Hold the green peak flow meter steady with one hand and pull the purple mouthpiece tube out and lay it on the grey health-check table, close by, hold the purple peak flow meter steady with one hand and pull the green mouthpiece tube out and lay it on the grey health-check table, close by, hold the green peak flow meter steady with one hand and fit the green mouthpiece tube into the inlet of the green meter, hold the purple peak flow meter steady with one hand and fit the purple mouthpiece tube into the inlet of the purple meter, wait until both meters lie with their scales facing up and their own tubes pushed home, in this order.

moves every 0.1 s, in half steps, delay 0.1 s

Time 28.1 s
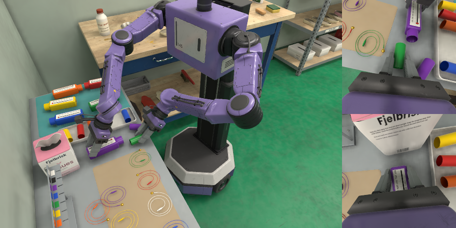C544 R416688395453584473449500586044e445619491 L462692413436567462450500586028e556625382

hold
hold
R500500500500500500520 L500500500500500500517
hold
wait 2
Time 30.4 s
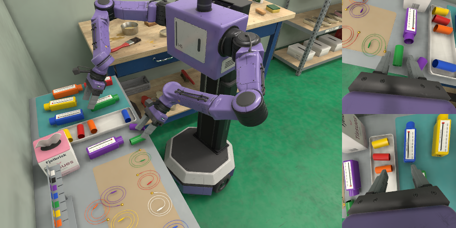C544 R402672457456586474449500586064e419602552 L465684415436567463451500587045e559621381

R485508571 L508496503
R491508548
R494506524
hold
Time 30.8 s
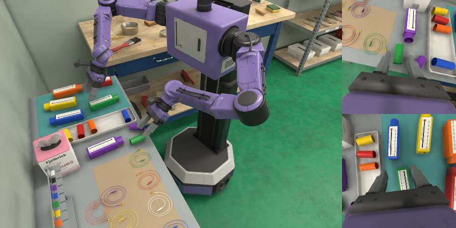C544 R400673466456586474449500586064e420602561 L466683415436567463451500587045e560620381

L500500500
hold
hold
R501520502 L492510497
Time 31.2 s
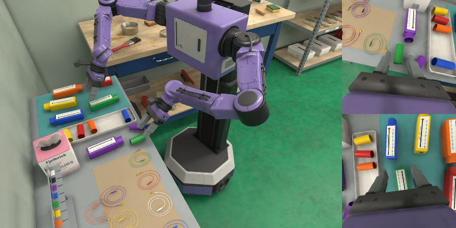C544 R399673467456586474449499586064e420603561 L466683415436567463450500587045e559620381

R503540500 L482522492
R503558500499500498500 L478532487502500499500
R503560500 L478536487
R503552500 L485532492
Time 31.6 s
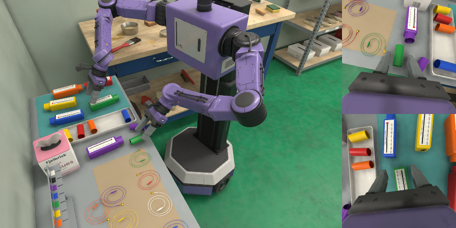C544 R400681467457586474449500586064e419605560 L463688413436568463450500587045e557622381

R503542500500500500500 L492528497
R503528500 L497518497
R503520500 L499512498
R500510500 L500508500
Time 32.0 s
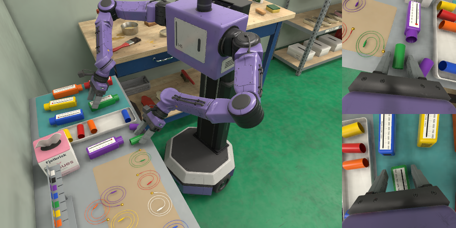C544 R400687467457586474449500586064e419608558 L462692413436568464450500587045e556624382

hold
R500502500
hold
hold
R500500500500500500460 L500500500500500500460
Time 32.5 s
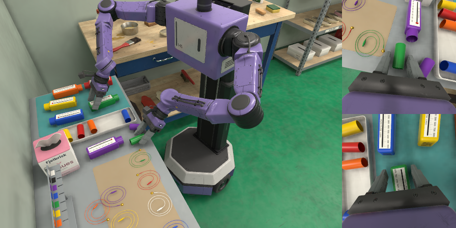C544 R400688467457586474449500586064e419608558 L462692413436568464450500587045e556625382

R500500500500500500460 L500500500500500500460
R500500500500500500460 L500500500500500500466
R500500500500500500490
R500500500500500500490 L504492502
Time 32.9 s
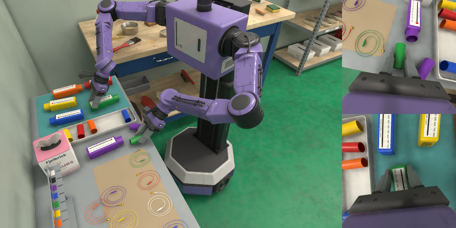C544 R400688467457586474449500586044e419608558 L462692413436568464450500587028e556625382

R500500500500500500490 L507478505
L510458523
L509440553
L501436587500498497500
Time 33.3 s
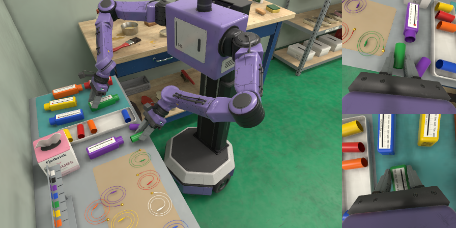C544 R400688467457586474449500586044e419608558 L463686417436568464451500587028e556622382

L488450611502498496500e404488527
L478466625502498493500e383498543
L471480631503500492500e375502558
L469486632505500493500
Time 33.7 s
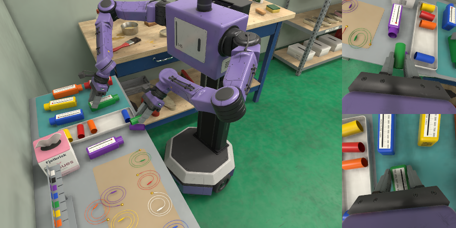C544 R400688467457586474449500586044e419608558 L460679437438570464450500586028e537620388

L469490632505500493500
L468494631505500493500
L465496631505500493500
L465500631505500493500
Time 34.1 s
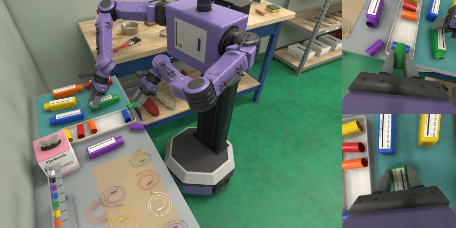C544 R400688467457586474449500586044e419608558 L454678459442574465449500586028e518621402

L464502632505500493500
L461510629505500493500
L458520626505500493500
L458534605
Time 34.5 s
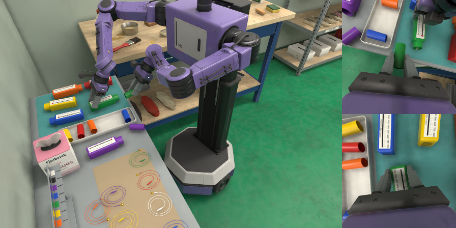C544 R400688467457586474449500586044e419608558 L446680484446577467449501586028e505623422

L462548572
L470552536
L479546510
L487532498
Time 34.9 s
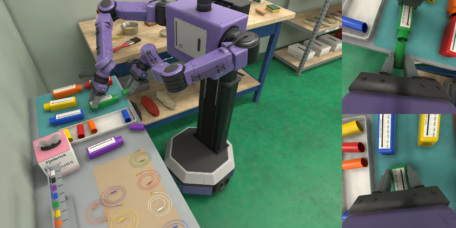C544 R400688467457586474449500586044e419608558 L441688491446577467449501586028e502629433

L493518495
hold
hold
hold
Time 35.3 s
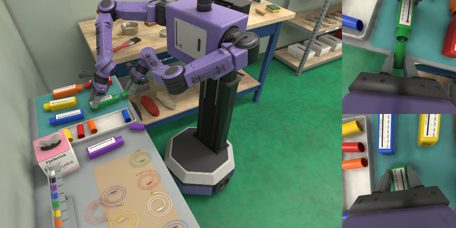C544 R400688467457586474449500586044e419608558 L440690491446577468449500586028e503631433

L490500495
L482502492500498500500
L478500490
L479500491
L485498492
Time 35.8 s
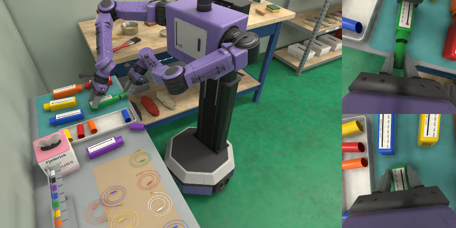C544 R400688467457586474449500586044e419608558 L437690489446578467448500586028e503631433

L489498494
hold
L497496497
L499496498500500503500
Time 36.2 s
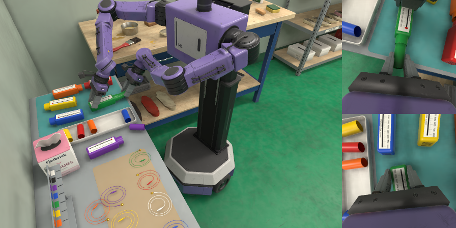C544 R400688467457586474449500586044e419608558 L436690488446577467448500586028e503631433

L499496498497500505500
L499500498495500510500
L496502498491500513500
L495506497490500516500
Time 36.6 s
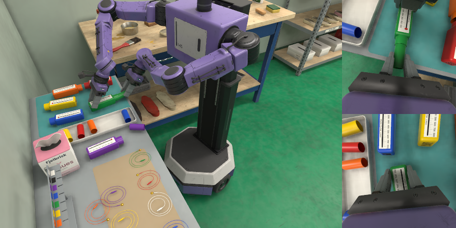C544 R400688467457587474449500586044e419608558 L436690488443575466448500586028e503631433

R500500500500500500500 L492506497490500516500
L495504497494500511500
L497502497497500505500
hold
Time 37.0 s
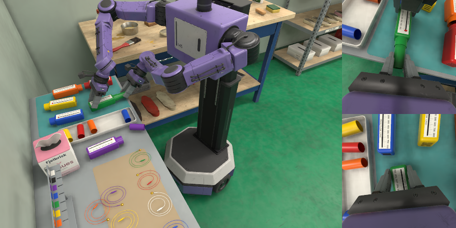C544 R400688467457587474449500586044e419608558 L434691488437568462448500586028e502631435

L500500500
hold
L500500500
L495500497
L488500492
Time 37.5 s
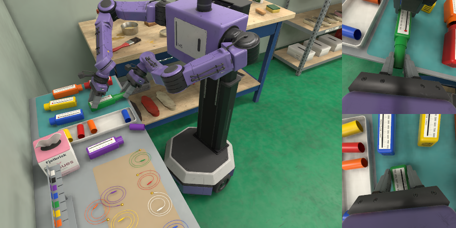C544 R400688467457586474449500586044e419608558 L434691487437568462448500586028e502631435

L482500489
L480500486
L480500486
L481500487
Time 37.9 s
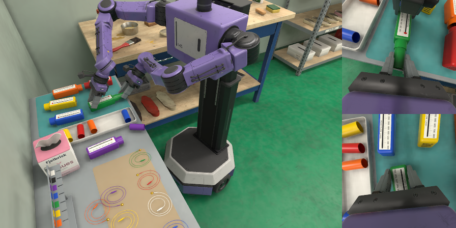C544 R399688466456586474449500586044e419608558 L432691486438568462448500586028e502631435

L482500489
R508502503 L488500492
L502500499
L508500503
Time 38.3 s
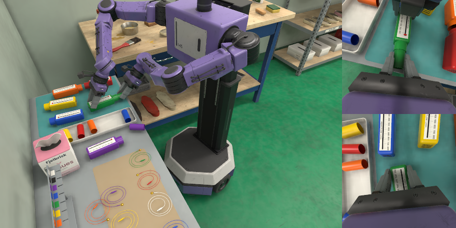C544 R399688466456586474449500586044e419608558 L431691486438568462448500586028e502631435

L511500504
L510500505
hold
hold
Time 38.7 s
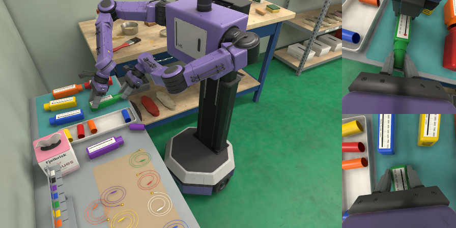C544 R400688467457586474449500586044e419608558 L432691486437568462448500586028e502631435

hold
R499500498500500500520 L505500503500500500517
hold
hold
hold
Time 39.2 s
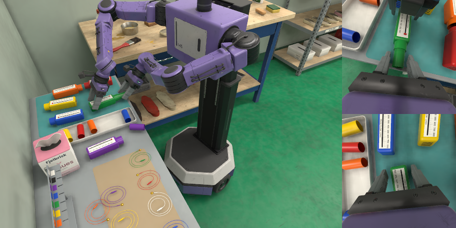C544 R400688467457586474449500586064e419608558 L433691486437568462448500586045e502631435

R500492500 L501492502
R500478500 L504482502
R502460493 L513462500
R506440479 L523446493
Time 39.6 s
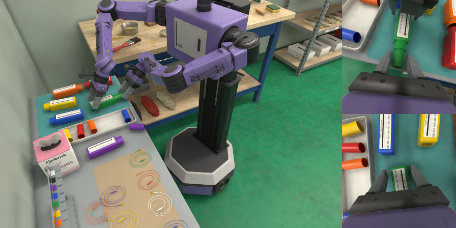C544 R400685466457586474449500586064e419607559 L433688487437568462448500586045e502629434

R511436451 L537438473500504500500
R517442416e494480429 L548446442500512500500
R524458390e495488399 L556460415500520500500
R528472373498500501500 L557476398500528500500e571486362
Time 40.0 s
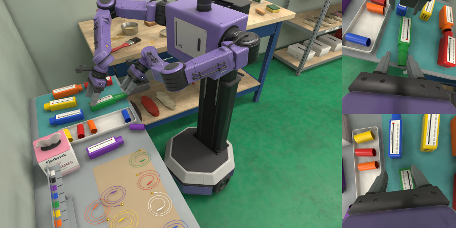C544 R402675455457586474449500586064e418603549 L441679479435567466454500589045e505622421

R529482369 L557486392500534500500
R529488369498500504500 L556494391500536500500
R529490369 L557498392499538498500
R529492369 L556502393499538498500
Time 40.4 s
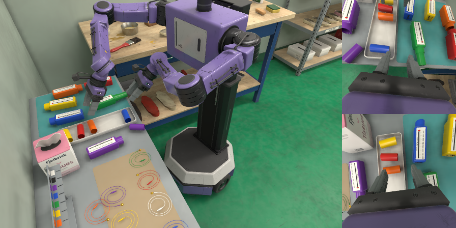C544 R407673432456586474449499586064e421603527 L450677461429568480473500596045e524621397

R528496367497500503500 L556502393500538500500
R528498367 L556504393500536500500
R526500377497500503500 L554504400501534502500
R524500390497500503500 L549506410501532502500
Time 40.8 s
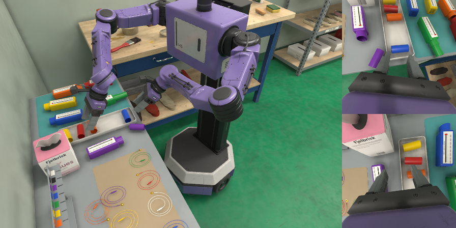C544 R412672412455585474449500586064e431606506 L459678444427568494492500600045e552619382

R519502409 L539508426501524502500
R515506432 L528510444500514500500
R507508457 L518510463
hold
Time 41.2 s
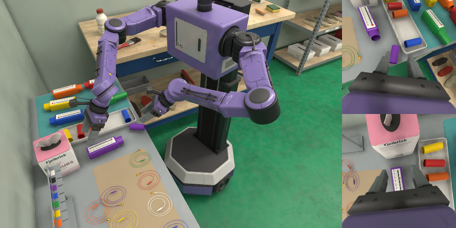C544 R416673396454585474450500586064e441610493 L466679431426567504506500600045e570617380

L502502493
R499500498 L499500498
hold
hold
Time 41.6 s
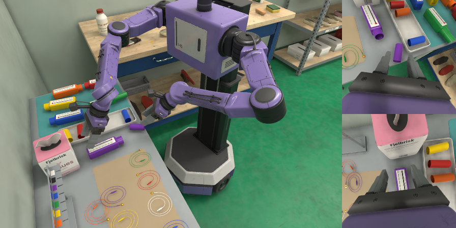C544 R416673395454585473449500586064e442611492 L467679430426567504506500600045e571616380

R500520500 L484514500
R500542500 L470530502
R500558500500502500500 L463544503500502500500
R499560498 L466550500
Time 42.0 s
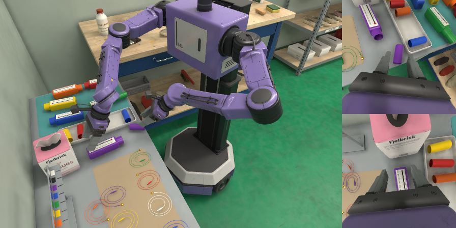C544 R416679395454585473450500586064e443614492 L463684431426567504506500600045e566619380

R500552500 L477546501
R501542502 L487538500
R501528502498500501500 L496526501
R500518500 L497518500
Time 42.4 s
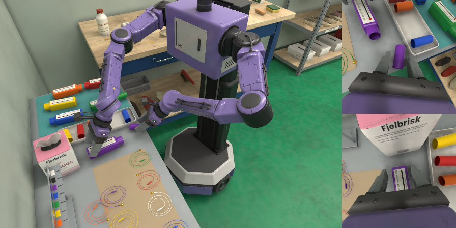C544 R416687395454584473450500587064e445618491 L459691430426567505507500600045e562622381

R500510500 L498510501
R500506500 L500506500
hold
hold
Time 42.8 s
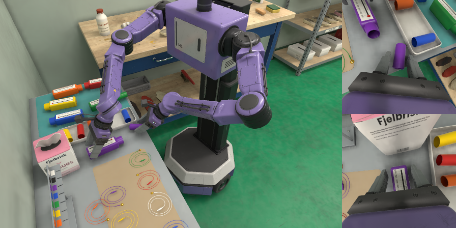C544 R416688395453584473450500587064e445619491 L459692430426567505507500600045e562623381

hold
R500500500500500500460 L500500500500500500460
R500500500500500500460 L500500500500500500460
R500500500500500500460 L500500500500500500460
R500500500500500500490
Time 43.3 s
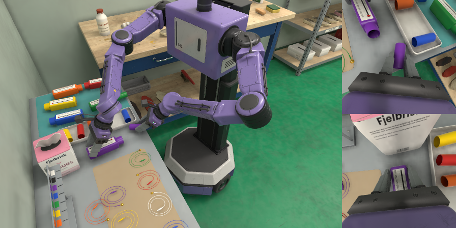C544 R416688395453584473450500587044e445619491 L459692430426567505507500600028e562623381

R500498500500500500490 L500498500
R500498500500500500490 L500490500
L502480496500496497500
L499478490502484496500
L497480481502470493500e486498502
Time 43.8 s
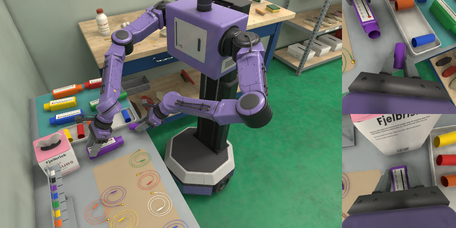C544 R416688395453584473450500587044e445619491 L459690430427568504505500600028e562622381

L495486476501462492500e477504504
L495490473502460490500
L494492471502458490500
L494492471502458490500
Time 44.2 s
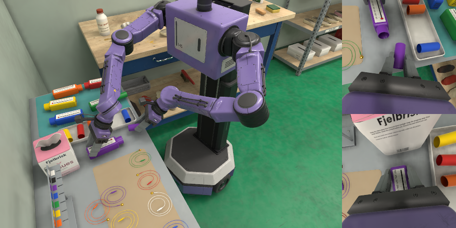C544 R416688395453584473450500587044e445619491 L459688425432572488481498598028e558622381

L494496471501458492500
L494498471501460492500
L495502476501464492500
L496506480501472492500
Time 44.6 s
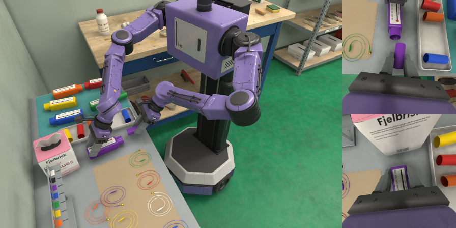C544 R416688395453584473450500587044e445619491 L458687421439575474460499592028e551621383

L497512487500482494500
L496516493500490497500
L497514497
L499510498
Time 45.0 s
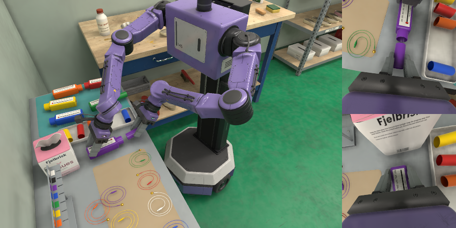C544 R416688395453584473450500587044e445619491 L457689418445577468450500587028e548622384

hold
hold
hold
L490500498
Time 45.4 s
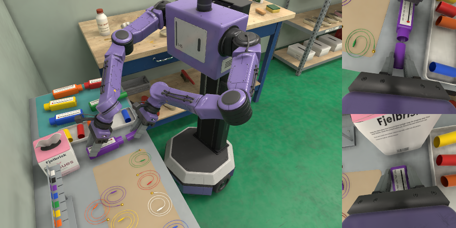C544 R416688395453584473450500587044e445619491 L457690418445577468450500587028e548622384

L482500494
L477500491
L479500491
L483500493
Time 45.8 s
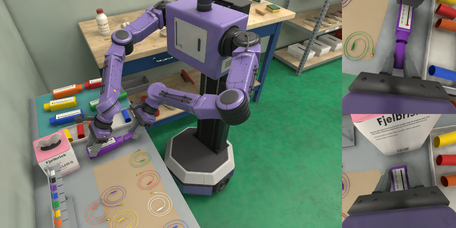C544 R416688395453584473450500587044e445619491 L453690417445577468450500587028e546622384

L490498495
L495496497
hold
L499496498498500501500
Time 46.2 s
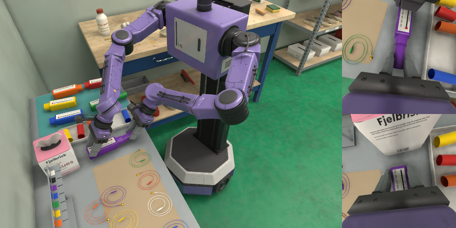C544 R416688395453584473450500587044e445619491 L452690416445577468450500587028e546622385

L499496498498500504500
L497500500495500510500
L496504498492500515500
L495508497490498516500
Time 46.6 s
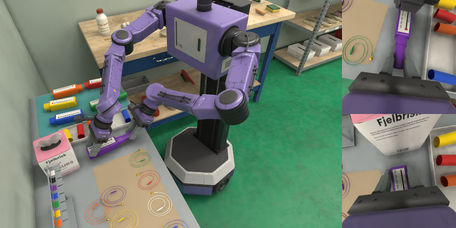C544 R416688395454584473450500587044e445619491 L452690416441574466450500587028e546623385

L495508497490500516500
L496506498494500511500
hold
hold
